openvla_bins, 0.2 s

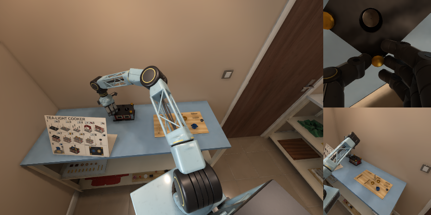R -432 36 1049, 5 75 66, 70 45 -56, 19, tips 0 -21 176, 30 15 177, 0 21 178, -30 14 177. Base. Camera 1758, 0 -71 -70

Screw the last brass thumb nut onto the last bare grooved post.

128 128 128 128 128 128 6 128 128 128 128 128 128 128 128 128 128 128 128 128 128 128
